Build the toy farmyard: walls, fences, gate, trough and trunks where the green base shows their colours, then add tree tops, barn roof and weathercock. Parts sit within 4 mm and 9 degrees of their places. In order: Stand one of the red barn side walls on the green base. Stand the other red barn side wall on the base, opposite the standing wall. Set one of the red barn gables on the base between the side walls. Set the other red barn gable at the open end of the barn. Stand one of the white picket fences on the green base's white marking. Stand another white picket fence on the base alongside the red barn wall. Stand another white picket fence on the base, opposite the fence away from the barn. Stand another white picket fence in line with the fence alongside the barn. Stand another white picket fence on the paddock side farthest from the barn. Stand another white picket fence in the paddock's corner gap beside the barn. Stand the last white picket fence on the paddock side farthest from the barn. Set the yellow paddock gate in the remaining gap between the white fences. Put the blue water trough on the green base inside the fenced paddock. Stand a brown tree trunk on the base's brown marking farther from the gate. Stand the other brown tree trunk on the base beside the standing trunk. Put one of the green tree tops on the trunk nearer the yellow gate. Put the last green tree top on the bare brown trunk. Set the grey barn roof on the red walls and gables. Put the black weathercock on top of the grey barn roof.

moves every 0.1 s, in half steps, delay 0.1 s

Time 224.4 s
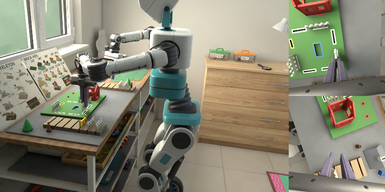C519 R450625693489598485419500558024e519553745 L424639599500600500599500485005e456568531

R549526585495454503500
R542524574494460501500
R531520554496470501500
R521516536498480500500
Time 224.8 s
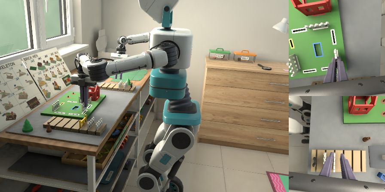C519 R460630712493597476404500528024e536554749 L424639599500600500599500485005e456568531

R510510518
hold
hold
hold
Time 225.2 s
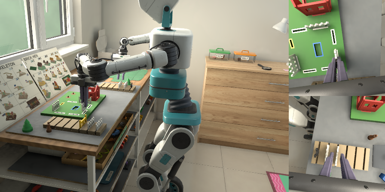C519 R463633717495597475402500519024e539554749 L424639599500600500599500485005e456568531

R498518499 L498508500500498500500
R496536499 L498516500
R498544500 L500520500
R500542500 L500518500
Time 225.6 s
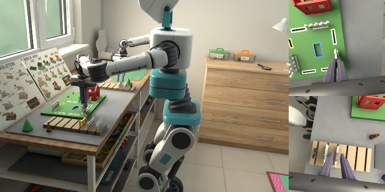C519 R462638717495597475402500519024e537555749 L424641599500600500599500486005e456569531

R500532502 L502518500
R500518500 L500516500
R500508500 L500510500
hold
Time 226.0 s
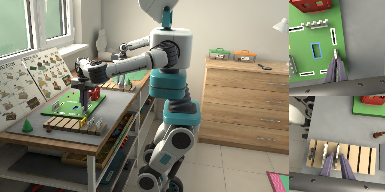C519 R462644717495597475402500519024e536556749 L424644599500600500599500486005e456571531

hold
hold
L500500500
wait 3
R500500500500500500476 L500500500500500500519
hold
hold
